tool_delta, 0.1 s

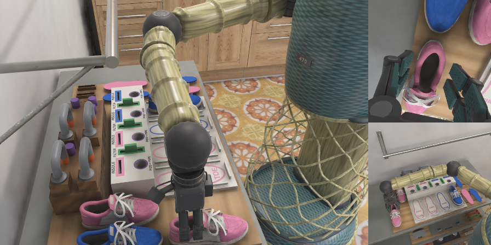R 7 642 447, 1 100 0, -13 0 99, 64. Base. Camera 721, 0 63 78, 100 0 0

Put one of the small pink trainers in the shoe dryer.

R500500514500500500500 B500500500
